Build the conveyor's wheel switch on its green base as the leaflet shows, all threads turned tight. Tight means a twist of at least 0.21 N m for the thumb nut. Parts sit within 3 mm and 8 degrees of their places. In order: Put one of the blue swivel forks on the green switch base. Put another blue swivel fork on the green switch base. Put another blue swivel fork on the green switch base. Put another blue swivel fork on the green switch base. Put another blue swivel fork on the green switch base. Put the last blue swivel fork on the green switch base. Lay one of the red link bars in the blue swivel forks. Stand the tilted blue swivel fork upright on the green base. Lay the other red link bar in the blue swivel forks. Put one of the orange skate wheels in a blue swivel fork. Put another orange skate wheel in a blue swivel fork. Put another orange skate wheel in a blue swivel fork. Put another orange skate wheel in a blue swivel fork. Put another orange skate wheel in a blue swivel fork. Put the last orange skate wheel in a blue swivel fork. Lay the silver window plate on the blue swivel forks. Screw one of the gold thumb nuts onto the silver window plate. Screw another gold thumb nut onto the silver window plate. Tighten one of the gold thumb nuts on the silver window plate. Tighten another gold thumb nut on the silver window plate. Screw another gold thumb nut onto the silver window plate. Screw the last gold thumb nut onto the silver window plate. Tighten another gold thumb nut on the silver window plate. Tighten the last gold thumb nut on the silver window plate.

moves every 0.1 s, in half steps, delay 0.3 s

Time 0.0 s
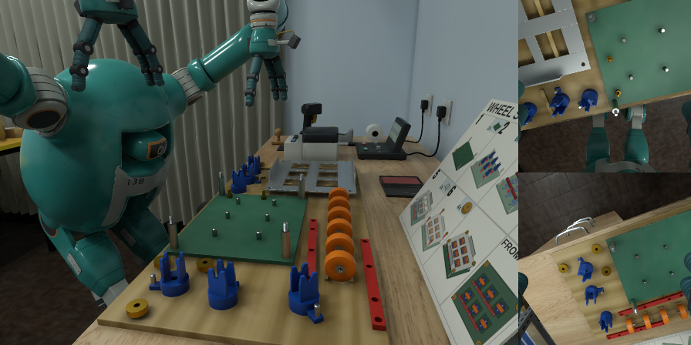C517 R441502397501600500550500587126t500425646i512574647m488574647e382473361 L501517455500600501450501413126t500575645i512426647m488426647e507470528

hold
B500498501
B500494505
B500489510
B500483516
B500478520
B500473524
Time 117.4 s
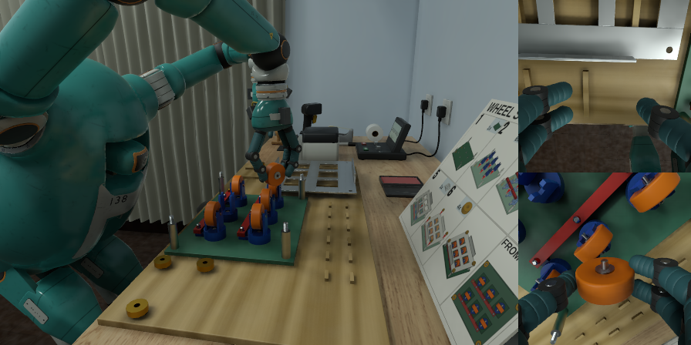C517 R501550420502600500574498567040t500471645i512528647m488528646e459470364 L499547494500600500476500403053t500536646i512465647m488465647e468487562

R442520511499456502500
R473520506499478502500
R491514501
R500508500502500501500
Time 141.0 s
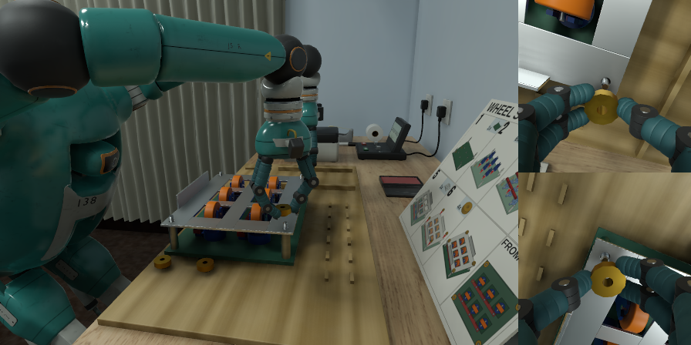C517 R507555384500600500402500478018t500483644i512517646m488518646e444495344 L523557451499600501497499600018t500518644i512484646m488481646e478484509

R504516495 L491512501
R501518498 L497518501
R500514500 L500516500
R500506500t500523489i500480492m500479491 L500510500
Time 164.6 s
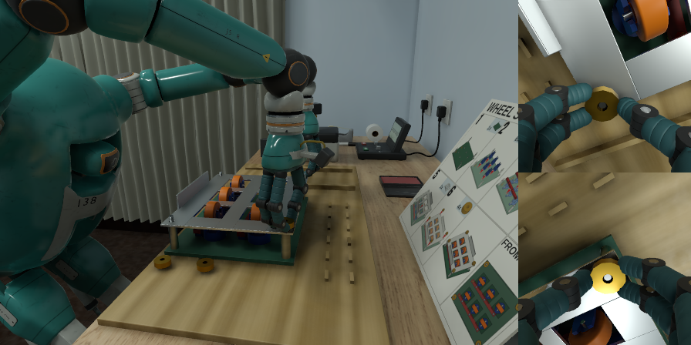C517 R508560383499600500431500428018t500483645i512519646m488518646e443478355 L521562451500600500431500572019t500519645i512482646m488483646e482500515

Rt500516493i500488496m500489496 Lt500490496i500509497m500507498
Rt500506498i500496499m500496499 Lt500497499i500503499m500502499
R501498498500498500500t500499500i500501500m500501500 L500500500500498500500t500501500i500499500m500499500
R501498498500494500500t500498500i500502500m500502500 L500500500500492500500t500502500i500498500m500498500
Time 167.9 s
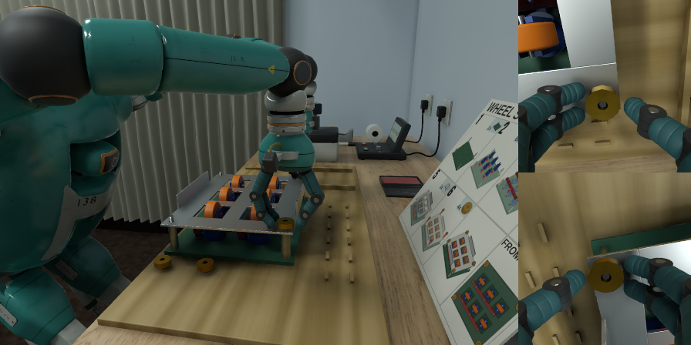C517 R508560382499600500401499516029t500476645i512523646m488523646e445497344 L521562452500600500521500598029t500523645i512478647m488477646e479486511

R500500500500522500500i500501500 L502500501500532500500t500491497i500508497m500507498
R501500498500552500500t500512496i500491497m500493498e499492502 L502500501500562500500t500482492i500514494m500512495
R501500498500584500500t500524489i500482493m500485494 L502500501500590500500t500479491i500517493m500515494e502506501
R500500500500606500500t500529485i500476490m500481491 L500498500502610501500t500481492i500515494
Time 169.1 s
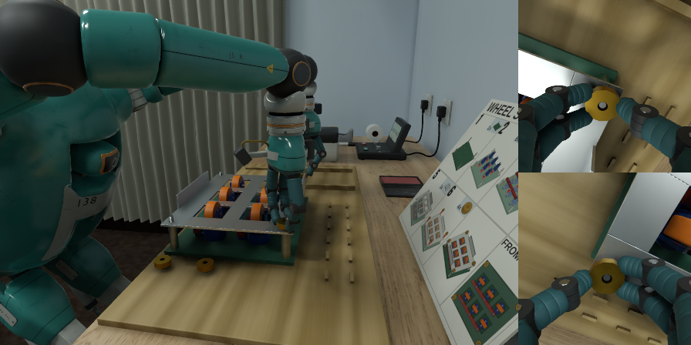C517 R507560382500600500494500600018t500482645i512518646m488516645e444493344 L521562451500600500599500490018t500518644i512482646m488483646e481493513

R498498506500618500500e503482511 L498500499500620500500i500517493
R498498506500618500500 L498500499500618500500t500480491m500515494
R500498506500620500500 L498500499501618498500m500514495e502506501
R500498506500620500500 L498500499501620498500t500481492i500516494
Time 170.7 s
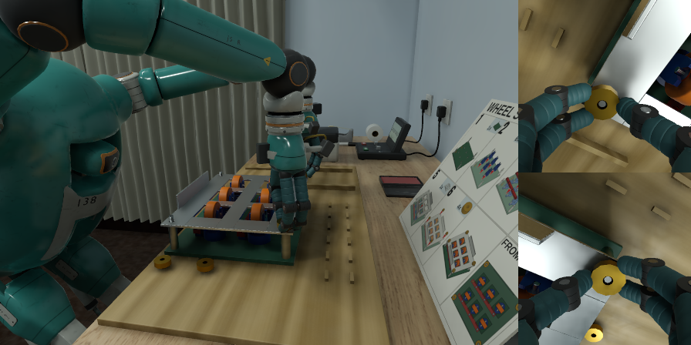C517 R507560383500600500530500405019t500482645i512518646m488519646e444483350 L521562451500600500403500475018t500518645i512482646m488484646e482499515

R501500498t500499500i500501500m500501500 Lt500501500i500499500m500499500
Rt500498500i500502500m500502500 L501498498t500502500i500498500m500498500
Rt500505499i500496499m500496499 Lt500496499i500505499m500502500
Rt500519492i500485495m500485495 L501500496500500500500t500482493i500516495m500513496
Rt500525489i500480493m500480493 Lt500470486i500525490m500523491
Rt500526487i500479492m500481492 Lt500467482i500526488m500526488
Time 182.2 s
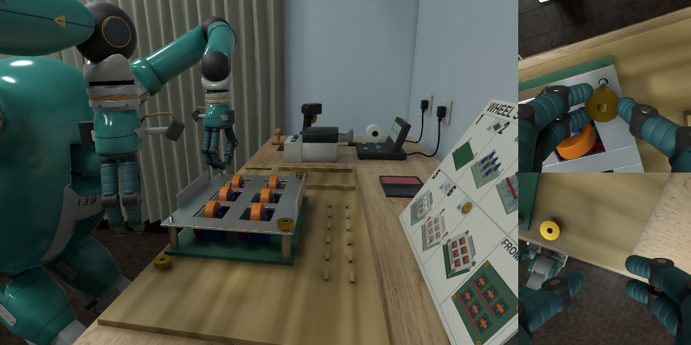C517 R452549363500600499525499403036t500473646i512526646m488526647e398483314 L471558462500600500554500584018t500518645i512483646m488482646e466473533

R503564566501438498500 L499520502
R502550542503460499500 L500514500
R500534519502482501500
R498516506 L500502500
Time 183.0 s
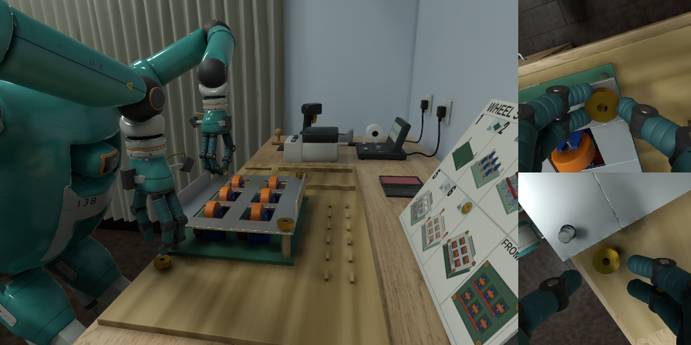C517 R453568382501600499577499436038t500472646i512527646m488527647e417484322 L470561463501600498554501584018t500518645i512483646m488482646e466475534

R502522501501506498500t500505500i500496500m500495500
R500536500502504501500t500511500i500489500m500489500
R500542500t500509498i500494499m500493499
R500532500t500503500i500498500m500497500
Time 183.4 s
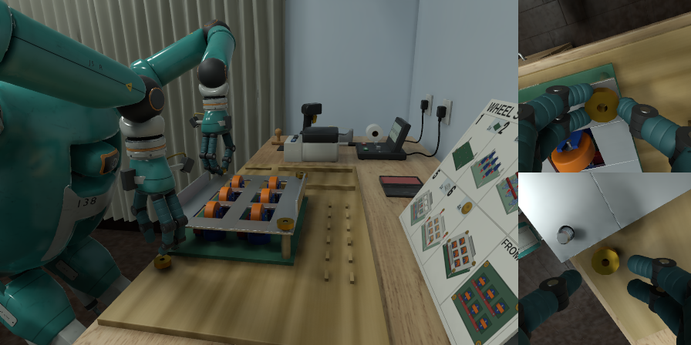C517 R454569382502600499576498435038t500472646i512527646m488527647e418485322 L470561463501600498554501584018t500518645i512483646m488482646e466475534

R500518500t500502499i500499499m500498499
R501510498t500506499i500496500m500495499
Rt500508498i500495499m500494499
Rt500508498i500495499m500494499
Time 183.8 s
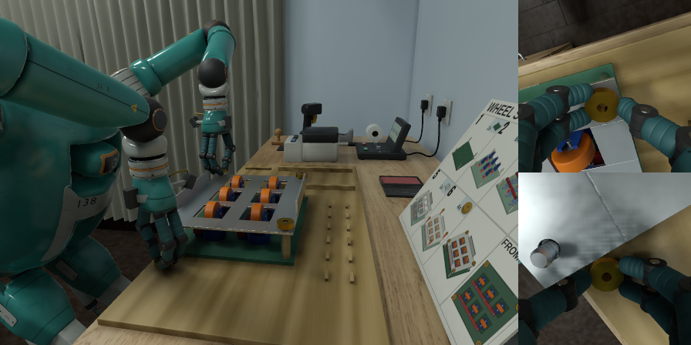C517 R454576382501600500575499434023t500480645i512520646m488520647e420488322 L470561463501600498554501584018t500518645i512483646m488482646e466475534

Rt500509497i500495498m500494498
R502500501t500510497i500494498m500493498
R502494501i500493498m500492497
R500470500t500511496i500492498m500491497e489480501
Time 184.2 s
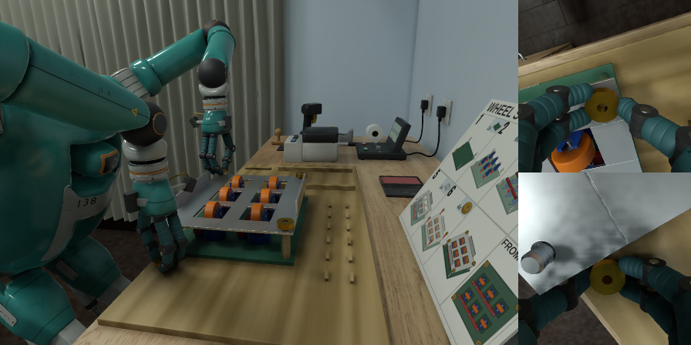C517 R454577382502600500575499434021t500481645i512519646m488519647e420489322 L470561463501600498554501584018t500518645i512483646m488482646e466475534

R500442500t500512496
R502422501500498500500t500513495i500491497m500490497
R502416501500492500500i500490497
R501430503498472499500t500514494m500489496
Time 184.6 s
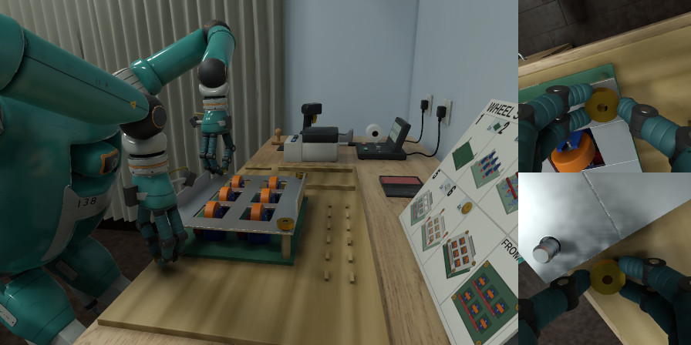C517 R454570382502600500575499434021t500481645i512519646m488519647e418485322 L470561463501600498554501584018t500518645i512483646m488482646e466474534

R501450504498448499500t500515494i500489496m500488496
R502474507499428502500i500488496m500487496e501490504
R501492509499416502500t500516493m500486495e508496507
R501500509500412500500t500517493i500487495e508504502
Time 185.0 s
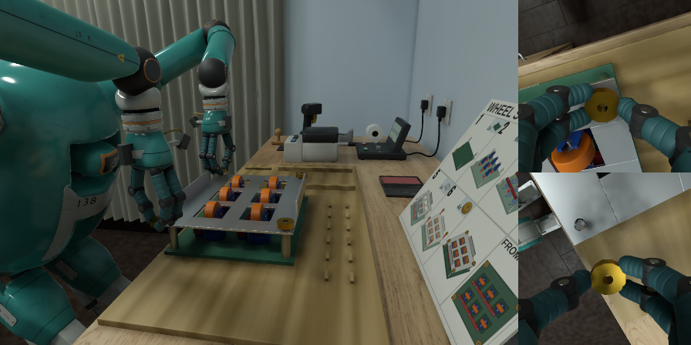C517 R454555383502600500587498451020t500482645i512519646m488519647e414481322 L470561463501600498554501584018t500518645i512483646m488482646e466475534

R501502509500410500500i500486495m500485495e508504502
R501500509500410500500t500518492m500485494
R501500509500410500500t500519492i500485495m500484494
R501500509500410500500
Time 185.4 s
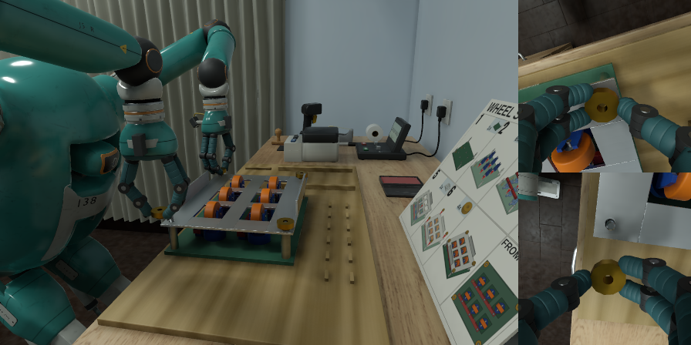C517 R454554385502600500599498514020t500482645i512519646m488519647e415481323 L470561463501600498554501584018t500518645i512483646m488482646e466475534

R501500509500408500500t500520491i500483494m500483494e510506503 Li500514495m500517493
R501500509500408500500t500521490m500482493e509502505
R501500509500410500500e508504502
R501500509500410500500t500523489i500482493m500481493e510506503
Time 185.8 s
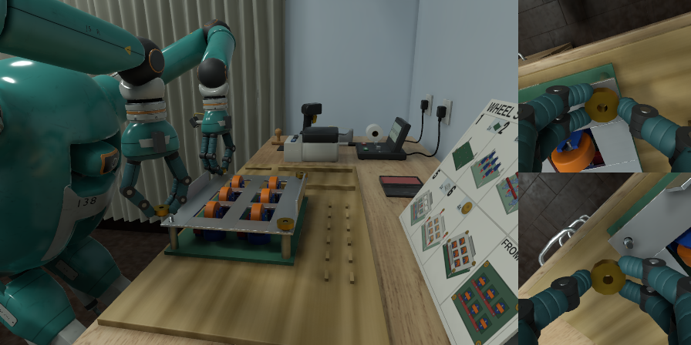C517 R454554387501600500568499573020t500482645i512519646m488518646e417482323 L470561463501600498554501584018t500518645i512483646m488482646e466474534

R501500509500410500500e510506503
R501500509500410500500e510506503
R501500509501410498500e508508502
R501500509501410498500e508506502
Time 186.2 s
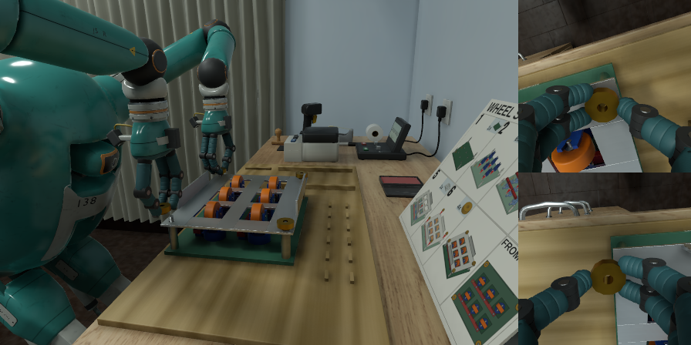C517 R454554388501600500507500600019t500482645i512519646m488518646e419483324 L470561463501600498554501584018t500518645i512483646m488483646e466474534

R500500508500410500500e509504505
R501500509500410500500
R501500509500408500500
R501500509500408500500
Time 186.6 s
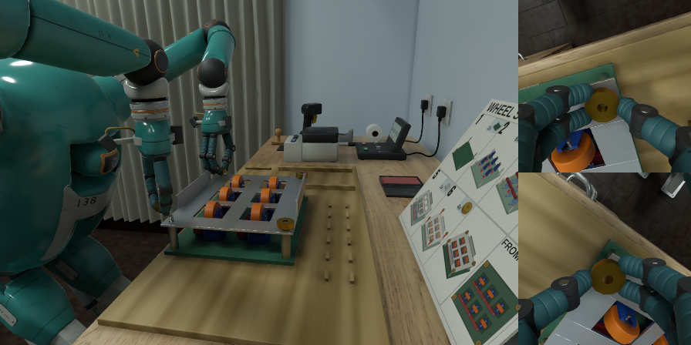C517 R455554390501600501443500582019t500482645i512519646m488518646e421485324 L470561463501600498554501584018t500518645i512483646m488483646e466474534

R501500509500410500500e509504505
R501500509500410500500e510502507
R501500509500410500500e510502507
R501500509500410500500
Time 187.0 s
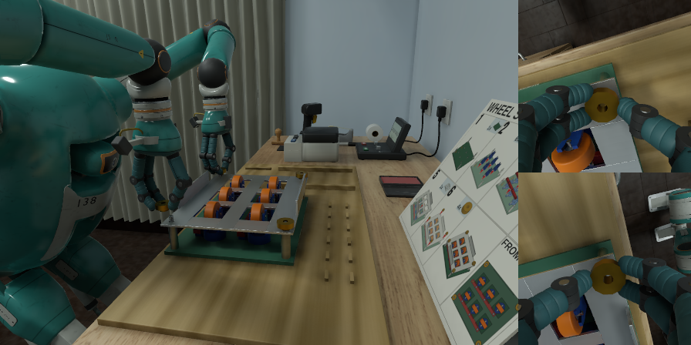C517 R455555392501600501407501536019t500482645i512519646m488518646e423487325 L470561463500600498554501584018t500518645i512483646m488483646e466474534

R501500509500410500500
R501500509500416500500
R500500508500424500500
R501502504501444498500e503502503
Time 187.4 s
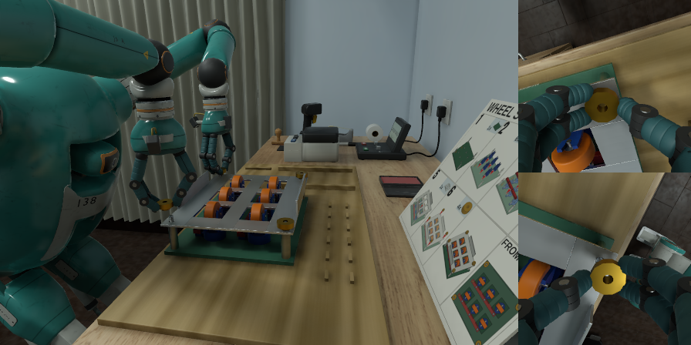C517 R455554394500600500408500462019t500482645i512519646m488518646e426488326 L470561463500600498554501584018t500518645i512483646m488483646e466474534

R499506502500468500500
R500506500500486500500
R500506500
R500504500
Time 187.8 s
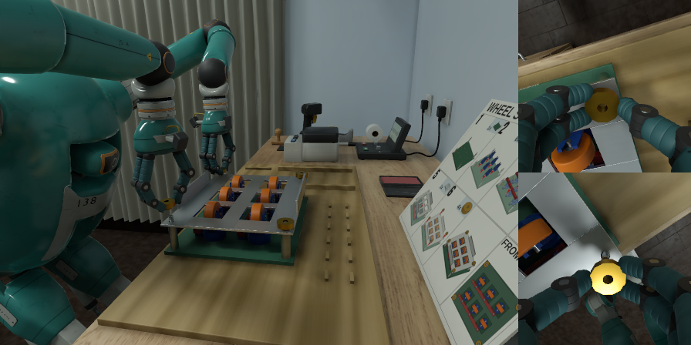C517 R455555395501600500432500427019t500482645i512519646m488518646e427489327 L470561463501600498554501584018t500518645i512483646m488483646e466475534

hold
hold
R504502499498500499500
R507504498496500499500
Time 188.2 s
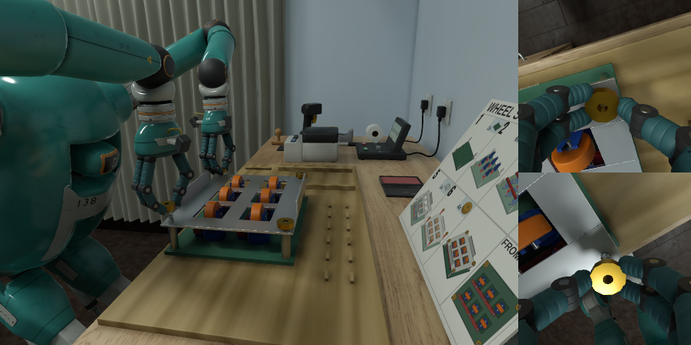C517 R455556395501600500433500426019t500482645i512519646m488518646e427490327 L470561463500600498554501584018t500518645i512483646m488483646e466475534

R508508496496500499500
R505512497
R503516499498500499500
R500516500t500522490i500481493m500482493
R500510500
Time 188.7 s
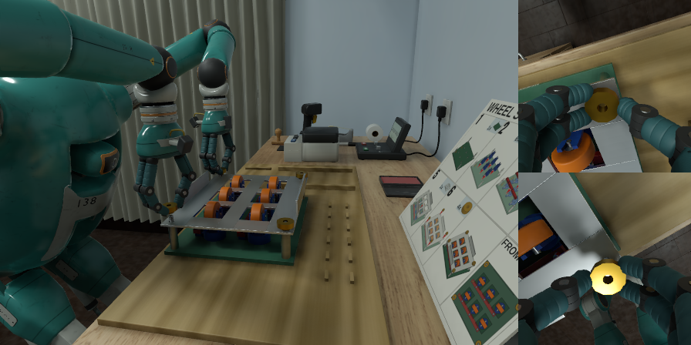C517 R456557395501600498433499426019t500482645i512519646m488518646e428490327 L470561463500600498554501584018t500518645i512483646m488483646e466475534

R500504500
hold
hold
R502502501500526500500 L500502500500524500500
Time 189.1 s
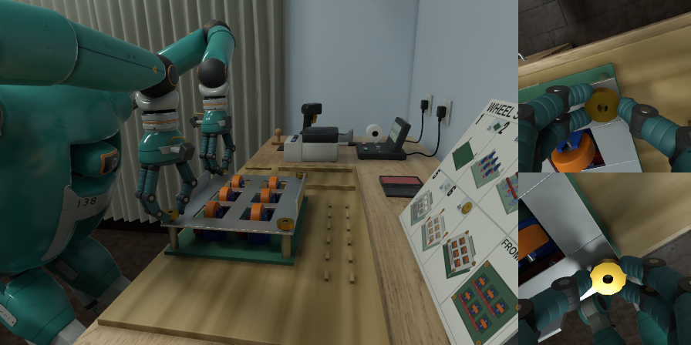C517 R456560394502600497433499426019t500482645i512519646m488518646e429492328 L470561463500600498554501584018t500518645i512483646m488483646e466475534

R502502501500554500500 L502502501500554500500e501504503
R502502501500584500500e502490507 L503502499500584500500
R504502499500606500500 L503502499501606498500
R504502499498618499500 L503502499501618498500
R503502499498620499500e499490504 L503502499500620500500e506512500
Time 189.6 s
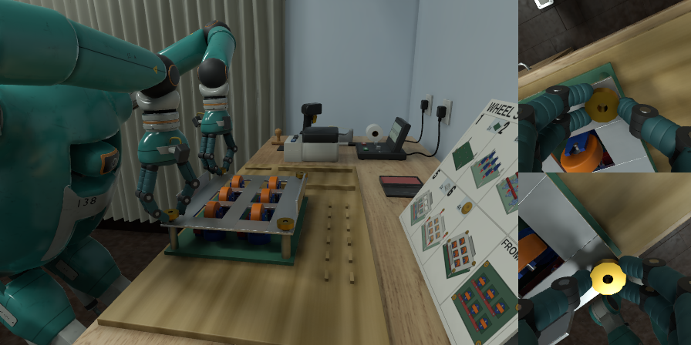C517 R457560394501600497416499446019t500482645i512519646m488518646e429491328 L470561463500600498574502567018t500518645i512483646m488483646e467475534

R503502499500620500500 L501502498500620500500
R503502497500620500500e494488500 L501502498501622498500
R503502497499620502500 L501502498501622498500
R501502496498620499500 L499502497501620498500e506508494
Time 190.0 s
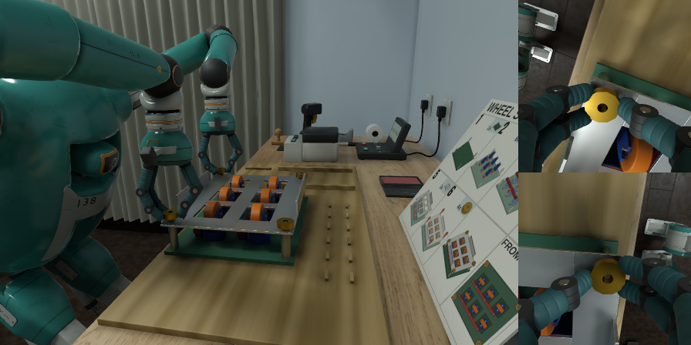C517 R457560394498600497404499529019t500482645i512519646m488518646e429489328 L470561463498600498599502487018t500518645i512483646m488483646e468478535

R501502498498620499500 L499502497502620501500
R501502498498620499500e490488497 L499502497502622501500
R499502497500620500500 L498502499500622500500
R499502497500620500500e489488496 L498502499500620500500e504508499
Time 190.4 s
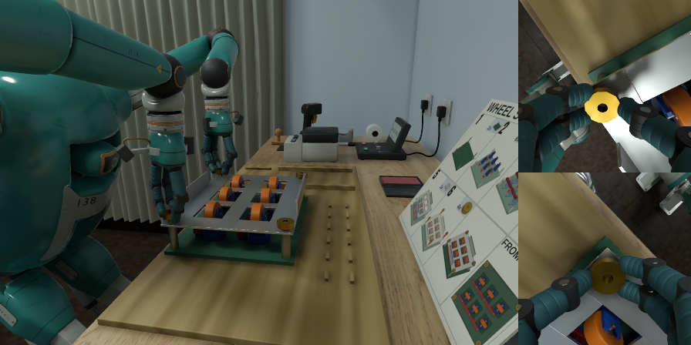C517 R457560393497600499463499593019t500482645i512519646m488517646e427487328 L470561463498600500552501415018t500518645i512483646m488483646e470481534

R499502497499620502500 L498502499501620498500
R498502499497620501500i500481492m500484494 L497502501501620498500
R498502499498620499500e493486502 L497502501500620500500e501510503
R498502499498620499500 L497502501500620500500
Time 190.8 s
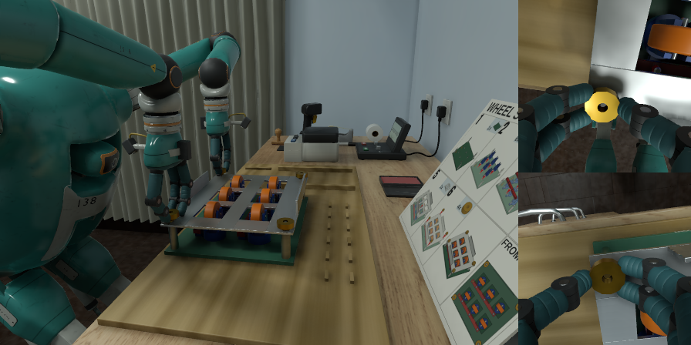C517 R456560393498600502539499592019t500482645i512519646m488517646e425485327 L470561462498600502477501403018t500518645i512483646m488483646e471483533

R497502501498620499500e496484505 L497502501500618500500e501508504
R499502502499620502500 L499502502502618501500
R499502502499620502500e500484508 L499502502502620501500e502510507
R499502502498618499500 L499504502500620500500
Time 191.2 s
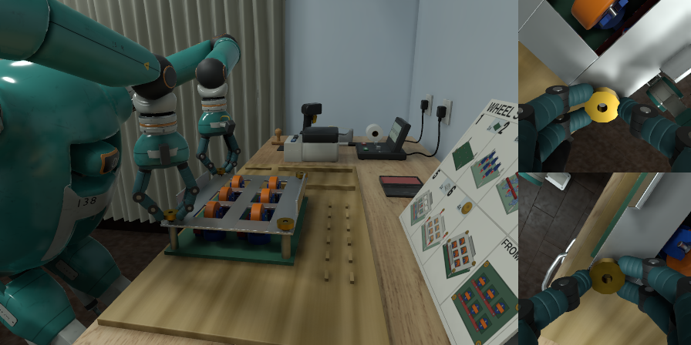C517 R456560393501600503599499516019t500482645i512519646m488517646e423482327 L469561463501600502405501468018t500518645i512483646m488483646e471485534

R499502502498618499500 L499502502500620500500e499508510
R501502503499618502500 L501502503501616498500
R501502503499612502500e507484517 L501502503501606498500
R501502503498598499500 L501502503500590500500
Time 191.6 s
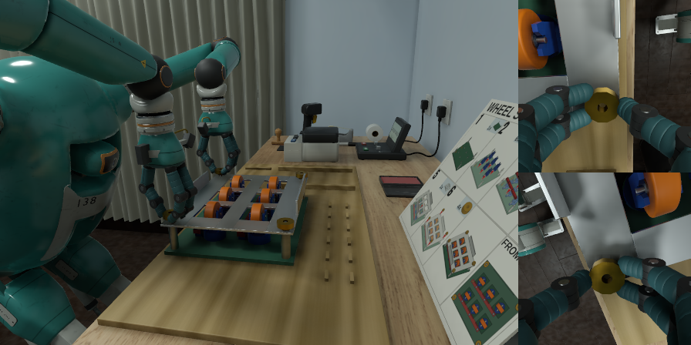C517 R456560394504600502575498434019t500482645i512519646m488517646e423478329 L469561463502600500415501553018t500518645i512483646m488483646e471487536

R502502501498562499500 L501502503500556500500
R502502501500528500500 L500502500500522500500e498496499
L500502500502506501500
hold
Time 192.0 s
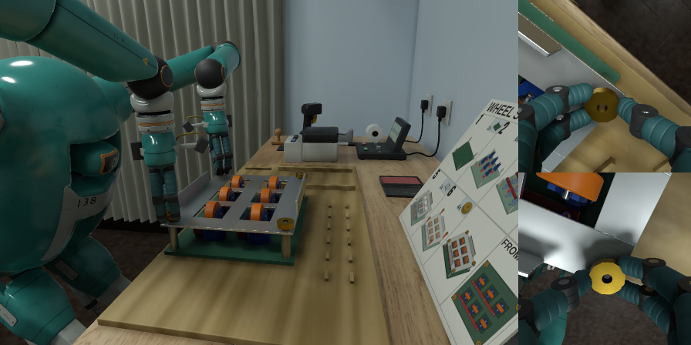C517 R456560394504600499509499400019t500482645i512519646m488517646e424476332 L470561463502600499472502596018t500518645i512483646m488483646e471490538

hold
R503502499501498504500t500517493i500485495m500488496 L500504500499498502500t500485494i500511497m500513495
R504502499500498506500t500506498i500495499m500496499 L500504500501496503500t500495498i500504499m500504498
R506502500501492504500t500499500i500501500m500501500 L500504500501492503500t500501500i500499500m500499500
